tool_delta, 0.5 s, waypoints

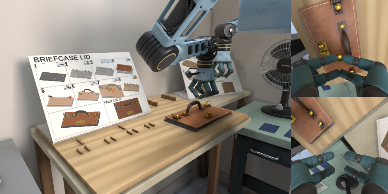R 360 165 948, 0 100 0, -6 0 100, 19, tips 19 -17 109, 19 18 109, -19 18 109, -19 -18 109. L 232 223 789, 0 100 1, -45 -1 89, 9, tips 19 13 108, 19 -13 108, -19 -6 108, -19 6 108. Base. Camera 314, 0 26 97, 100 1 0

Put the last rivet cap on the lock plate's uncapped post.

R500500500500500500501t500500500i500500500m500499500r500500500 L467455546501500507491t500498499i500504497m500504497r500496497 B500500500
